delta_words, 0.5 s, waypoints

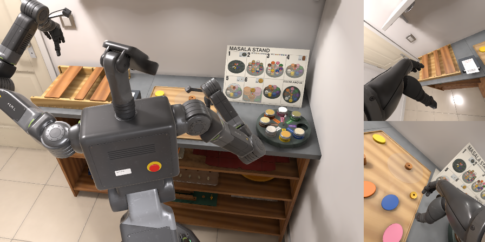R 92 949 1172, 1 100 1, 16 -1 99, 59, tips 15 10 125, 24 83 125, 6 84 126, -10 40 66, -22 39 60. L -538 588 1169, 0 100 0, 18 0 -98, 96, tips 15 12 123, 21 -106 124, 4 -106 125, -13 -107 122, -28 -104 102. Base. Camera 1053, -3 66 75, 100 5 0

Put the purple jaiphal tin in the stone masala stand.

R left 176 near 16 ccw 3 open 1t499500500i500499500m500500500r500500500l501500500 L left 1 down 1 away 1 tipaway 0 B500500500
